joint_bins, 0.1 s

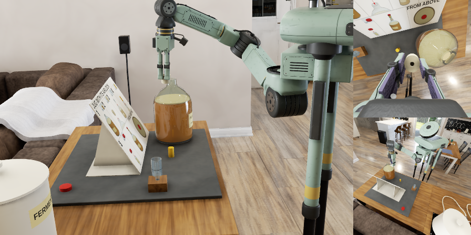R joints 53 111 -62 93 113 -112 35, 691 -15 316, 5 2 -100, 25 -97 -1, 32. Torso joints 617. Base. Camera -61 1311 633, 45 -84 -31, -89 -46 -4

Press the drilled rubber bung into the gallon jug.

127 128 128 122 126 126 123 2 129 128 128 128
